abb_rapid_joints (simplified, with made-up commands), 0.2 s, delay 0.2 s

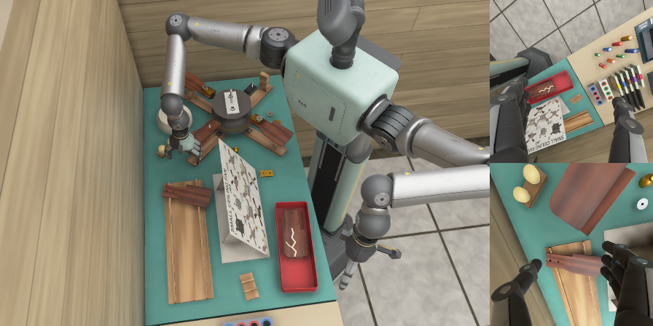R joints 93 67 -115 115 -70 -10 -1, 421 -370 161, 1 -4 -100, -73 68 -3, 95, tips 0 -57 145, 23 55 147, 0 55 147, -23 55 147. L joints 162 60 -146 122 -84 30 -23, 407 381 442, 0 0 -100, 94 35 0, 126, tips 0 76 145, 23 -74 147, 0 -74 147, -23 -74 147. Torso joints 867. Base. Camera 915 502 1565, -38 -41 -83, -72 69 0
T_ROB_R: MoveAbsJ [92.5,67.2,-114.7,115.0,-70.3,-10.4,-0.9], v10, fine, tool0;
T_ROB_R: g_MoveTo 94.8;
T_ROB_R: Set_thumb [0.0,-57.1,145.4];
T_ROB_R: Set_index [23.0,55.4,146.8];
T_ROB_R: Set_middle [0.0,55.4,147.1];
T_ROB_R: Set_ring [-23.0,55.2,147.3];
T_ROB_L: MoveAbsJ [161.6,60.3,-146.5,121.7,-84.4,30.0,-23.1], v10, fine, tool0;
T_ROB_L: g_MoveTo 126.1;
T_ROB_L: Set_thumb [0.0,75.7,144.9];
T_ROB_L: Set_index [23.0,-74.0,146.6];
T_ROB_L: Set_middle [0.0,-74.0,146.6];
T_ROB_L: Set_ring [-23.0,-74.0,146.6];
Set_torso [866.6];
Set_base [0.0,0.0,0.0];

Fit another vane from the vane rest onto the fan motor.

T_ROB_R: MoveAbsJ [87.1,60.3,-112.5,108.6,-68.1,-10.8,36.6], v150, fine, tool0;
T_ROB_R: g_MoveTo 95.2;
T_ROB_R: Set_thumb [0.0,-57.5,145.3];
T_ROB_R: Set_index [23.0,56.0,146.7];
T_ROB_R: Set_middle [0.0,55.5,147.0];
T_ROB_R: Set_ring [-23.0,55.5,147.2];
T_ROB_L: MoveAbsJ [161.7,60.3,-146.5,121.7,-84.5,30.1,-23.2], v10, fine, tool0;
Set_torso [865.6];
